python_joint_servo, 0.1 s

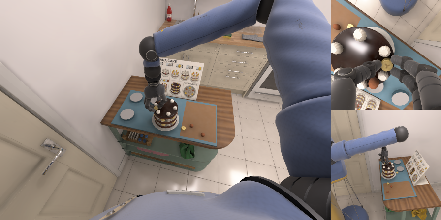R joints 103 23 -112 116 -70 3 82, 644 -29 1031, 0 -1 -100, -16 99 -1, 19, tips 0 -21 177, 15 20 177, -15 21 178. Torso joints 826. Base. Head -8 51. Camera 133 -15 1636, 62 -8 -78, -14 -99 0
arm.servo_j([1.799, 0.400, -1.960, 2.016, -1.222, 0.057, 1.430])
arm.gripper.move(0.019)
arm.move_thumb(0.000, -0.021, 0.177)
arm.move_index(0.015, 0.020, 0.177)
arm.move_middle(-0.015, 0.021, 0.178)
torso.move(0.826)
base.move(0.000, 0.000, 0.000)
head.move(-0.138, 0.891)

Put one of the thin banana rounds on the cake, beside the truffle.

arm.servo_j([1.800, 0.398, -1.961, 2.014, -1.224, 0.058, 1.430])
arm.gripper.move(0.021)
arm.move_thumb(0.000, -0.023, 0.177)
arm.move_index(0.015, 0.022, 0.177)
arm.move_middle(-0.015, 0.023, 0.178)
